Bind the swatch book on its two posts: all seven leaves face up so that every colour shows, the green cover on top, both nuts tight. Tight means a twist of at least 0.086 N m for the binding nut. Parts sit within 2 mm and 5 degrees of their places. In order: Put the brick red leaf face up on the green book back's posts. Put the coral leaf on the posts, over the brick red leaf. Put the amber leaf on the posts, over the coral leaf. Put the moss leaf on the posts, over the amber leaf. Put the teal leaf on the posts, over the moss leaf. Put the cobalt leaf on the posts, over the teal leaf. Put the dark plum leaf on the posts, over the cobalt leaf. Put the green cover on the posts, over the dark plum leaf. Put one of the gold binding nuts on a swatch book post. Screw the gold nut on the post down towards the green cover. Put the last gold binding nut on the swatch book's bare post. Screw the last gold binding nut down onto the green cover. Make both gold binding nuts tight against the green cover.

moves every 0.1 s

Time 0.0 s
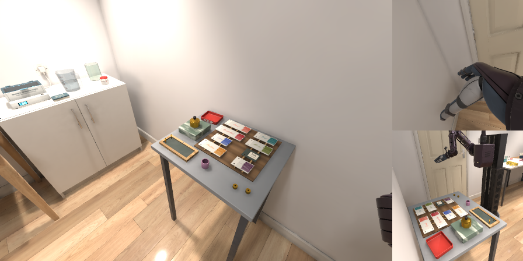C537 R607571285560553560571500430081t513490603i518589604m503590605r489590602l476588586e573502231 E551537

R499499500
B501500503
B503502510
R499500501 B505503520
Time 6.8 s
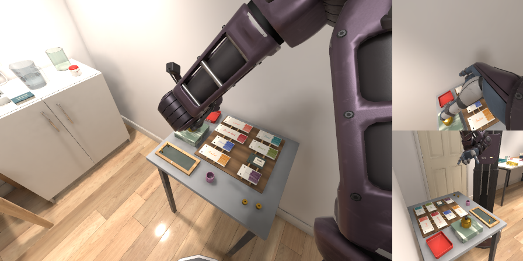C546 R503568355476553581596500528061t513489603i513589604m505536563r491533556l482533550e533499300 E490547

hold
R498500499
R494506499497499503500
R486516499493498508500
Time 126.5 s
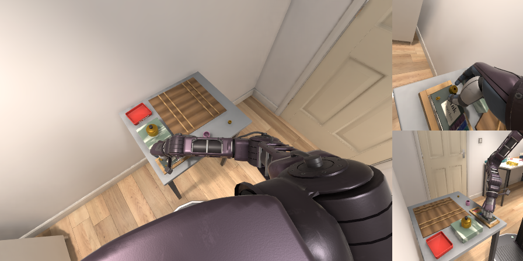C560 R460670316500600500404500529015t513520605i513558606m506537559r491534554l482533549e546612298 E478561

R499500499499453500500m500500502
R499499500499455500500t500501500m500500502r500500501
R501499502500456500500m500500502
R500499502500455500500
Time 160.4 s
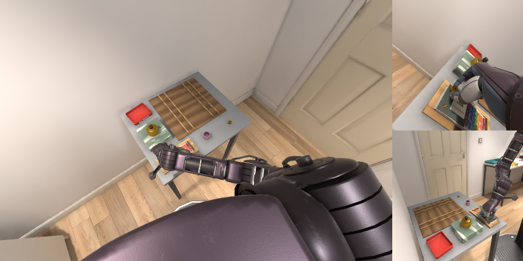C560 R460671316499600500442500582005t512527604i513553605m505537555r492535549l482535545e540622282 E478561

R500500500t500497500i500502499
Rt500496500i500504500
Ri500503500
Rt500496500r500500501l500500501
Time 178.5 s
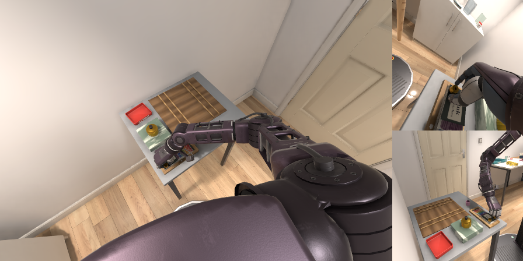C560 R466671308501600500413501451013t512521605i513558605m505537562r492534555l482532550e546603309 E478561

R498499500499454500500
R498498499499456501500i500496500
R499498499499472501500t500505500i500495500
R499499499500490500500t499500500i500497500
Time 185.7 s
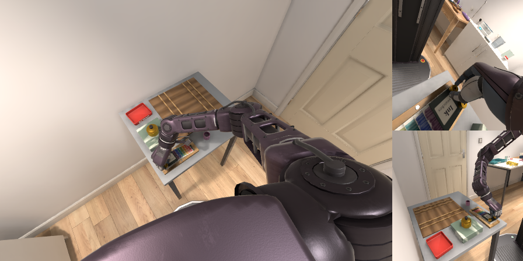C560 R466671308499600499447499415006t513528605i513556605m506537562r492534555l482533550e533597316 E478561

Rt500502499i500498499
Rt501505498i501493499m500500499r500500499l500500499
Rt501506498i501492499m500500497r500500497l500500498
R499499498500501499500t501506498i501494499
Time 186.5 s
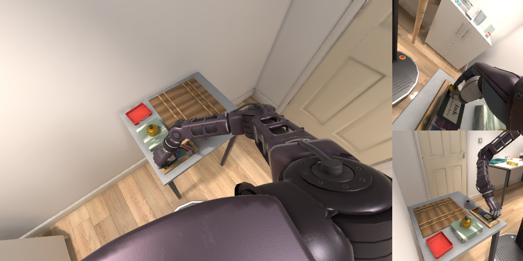C560 R466671308501600500413501450004t512529604i513555605m506537557r492534551l482533546e542598315 E478561

R499500498500547500500
R498500498500546500500
R498500498500546501500t501506498r500501499l500501499
R499500499501546500500
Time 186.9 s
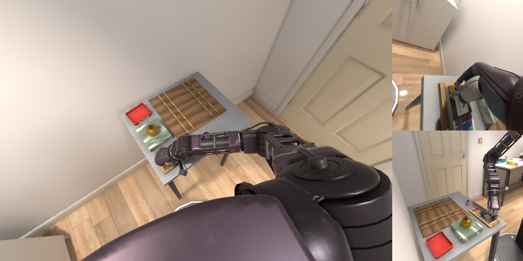C560 R465671308500600499401500516004t512528604i513554605m506537555r492534550l482534545e552607303 E478561

R499500500501547500500
R500500500501548500500
R500500500500548499500t502507498r499501499
R500501500500546499500t502506499i500496499
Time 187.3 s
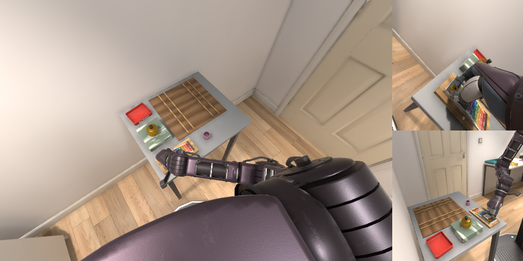C560 R465670308499600499434500575004t512529604i513554605m506537555r492535549l482534545e549620281 E478561

R500501499501532499500t501502500i500498500r500500499
R500501499501515499500t500499500i500501500r501499501
R500501500t499497500i500503500
R500501500500500499500t500496500i500504500
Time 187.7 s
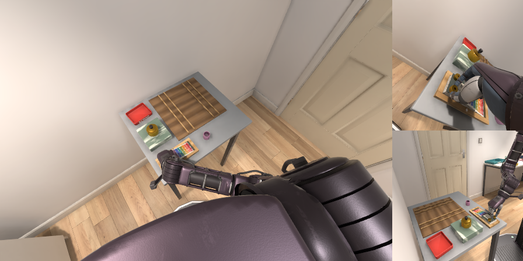C560 R466670308499600500451499587007t512526604i513556605m506537555r492534550l482534545e544624272 E478561

R500501500500484499500i500503500e511494518
R499501499499465500500t500496500i500501500m500500502r500500502l500500501
R500500500499456500500t501497500i500499500m500500505r499500502
R500500500500453500500t501497500l501498503
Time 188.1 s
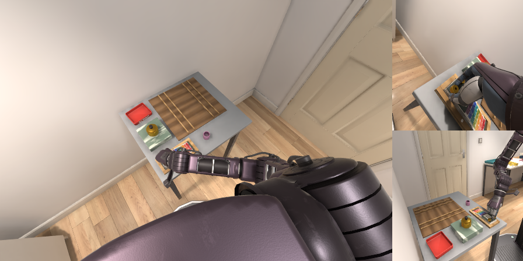C560 R465670308500600500415500553012t512522605i513558605m506537558r492534552l482534546e551619284 E478561

R499500500500453500500m499500505r499500502
R499500500499453500500m499500502l500499503
R499499500499454500500m500500502r500500502l500500502
R500499501499453500500m500500501r500500502
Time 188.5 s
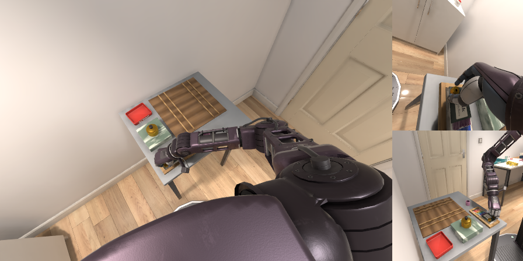C560 R465671307500600501401500487013t513521605i513557606m505537561r491534554l482533549e551605306 E478561

R501500502499454499500l500500501
R500499503500454499500t500504500i500496500l500500501
R499498500499453500500t500505500i500494500r500500501
R498498498499454501500t500505500
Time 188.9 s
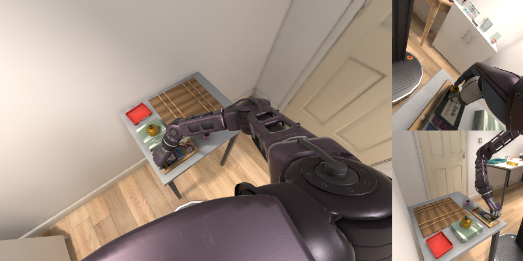C560 R466671308500600500432500427008t513525605i513554606m505536562r492534555l482533550e538595317 E478561

R498498498499469501500t500505500i500499500
R499499499500487500500t500501500i500498500
Rt500505498i501493498m500500499r500500499
Rm500500498r500500498l500500498
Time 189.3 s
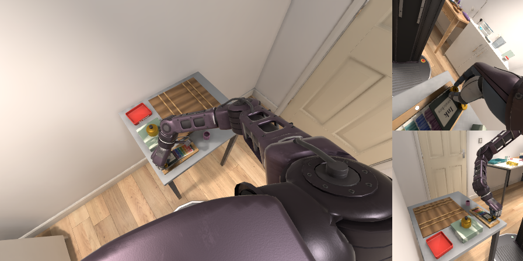C560 R465670308500600500447500415006t513526604i513552606m505537562r492534555l482533550e532595317 E478561

R499500500500502500500t500505499i501492498m500500497
R499500500500516500500t500505499i501494499r500500497
R499500500500533499500m500500497l501501498
R500500500501543499500e529497500
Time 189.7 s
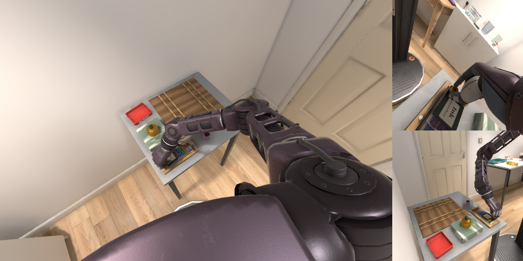C560 R465670308501600500428500430006t513526605i513552606m505537559r492534552l482533548e538596317 E478561

R500501499501544500500e529501496
R500500499500545501500e531517481
R499500499500545501500
R499500499500546500500t502507499i501493498m500500499r500501499l500500499
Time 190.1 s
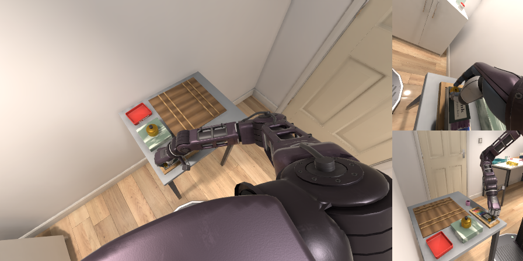C560 R465670308500600500400500497005t512526604i513552606m505537557r492534552l482534547e549602310 E478561

R499500500500546500500t502507498i501492497r500501498
R500500500501547500500m500500498
R501501500501547499500t502507498r500501498l500500499
R501501500501548499500t501507498
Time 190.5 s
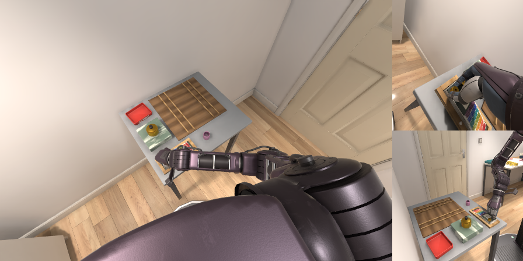C560 R465670308499600499421500561005t514527604i514551605m505537556r492535550l482534545e552616289 E478561

R500501500501546499500t500506498i500493498
R501500500501534499500t500503499i500497499
R501500500500516499500t499500500i500501500r500499501
R500501500t500497500i501502500l500500501
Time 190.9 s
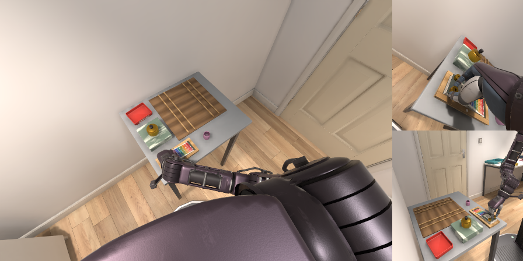C560 R466670309500600500451500587006t513526604i513553606m505537556r492535550l482534545e545623274 E478561

Rt499495500i500504500
R500500499501486500500t500496500
R499500499500467500500
R499500500500456500500t500499500i500502500m500500503r500500502l500500501e523477548
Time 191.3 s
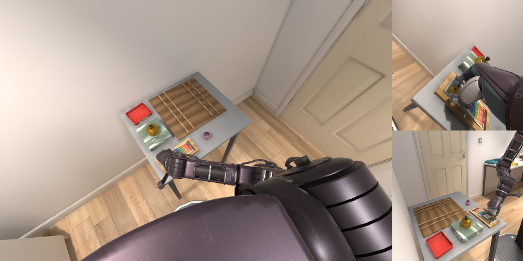C560 R465670308500600500426500568012t513522604i513556606m505537555r492535550l482534546e548621280 E478561

R499500500500454500500i500501500m500500505r500499502l501499502
R499500500499453500500m500500505r500499503l501499503
R499500499499453500500i499500500m500500504
R499499500499454500500r500500502
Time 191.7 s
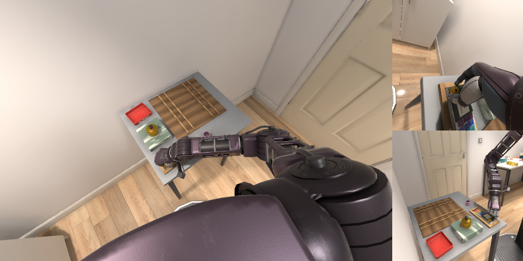C560 R465671307500600501400500505013t513522604i513557606m505536561r492534553l482533549e552608301 E478561

R500499501499453500500r500500502l500500501
R500499502499454500500m500500501l500500501
R500499502499456500500t499501500i500498500
R499498500499456500500t500505500i501494500
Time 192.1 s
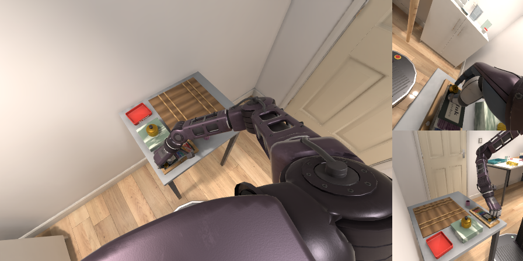C560 R466671308501600500419501442012t513522604i513557606m505536562r492534555l482533550e542594317 E478561

R498498498499454500500i501493500
R498498499499466501500i500493500
R499499499500484501500t500504500i500499499
Rt500504499i500495498
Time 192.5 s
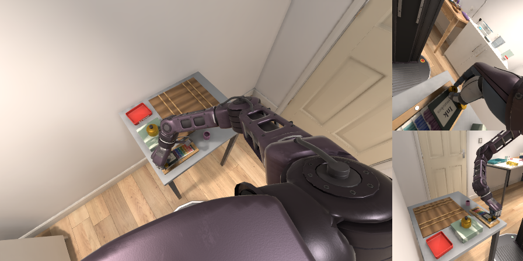C560 R466670308499600500447500415006t513525605i513553606m505536562r492534555l482533550e532595318 E478561

Rt500506498i501492497m500500498r500500498l500500498
R499500499m500500497
R499500499500512499500t500506498i501492498r500500497
R499500500500530499500m500500497l501500498
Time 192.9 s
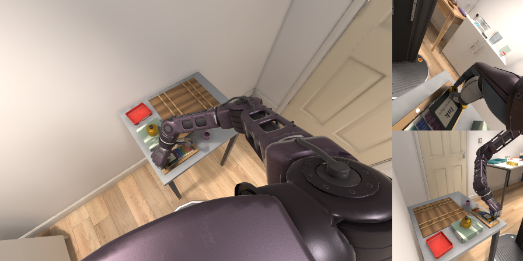C560 R466671308500600500437500423006t512525604i513551605m506537560r492534553l482533548e533595318 E478561

R501500500501542500500m500500497r500500498
R501500499500546500500r500500498l501501498e532503494
R500500498500545500500e533520478
R499500498500546500500t502506499m500500498r500501498l500501498
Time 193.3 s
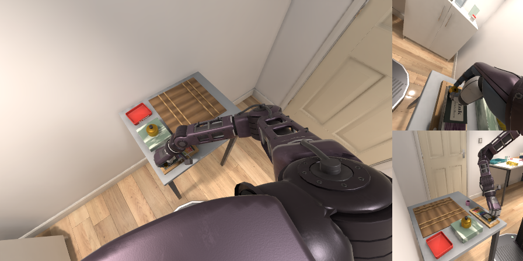C560 R465671308501600499402501479005t511526604i513551605m506537557r492534551l483534546e546598314 E478561

R500500499501547501500e525537454
R500500499501546501500
R500500500501546500500
R500501500501548499500
